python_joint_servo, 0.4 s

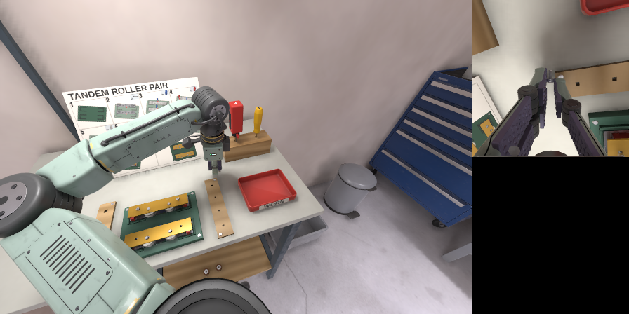R joints -48 98 74 120 -97 -98 30, 651 -86 53, 13 0 -99, -97 22 -13, 8. Torso joints 601. Base. Head -18 43. Camera 235 -26 486, 70 -23 -68, -31 -95 0
arm.servo_j([-0.843, 1.706, 1.293, 2.092, -1.699, -1.706, 0.527])
arm.gripper.move(0.008)
torso.move(0.601)
base.move(0.000, 0.000, 0.000)
head.move(-0.313, 0.742)

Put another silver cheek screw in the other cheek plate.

arm.servo_j([-0.995, 1.655, 1.238, 2.210, -1.640, -1.721, 1.356])
arm.gripper.move(0.006)
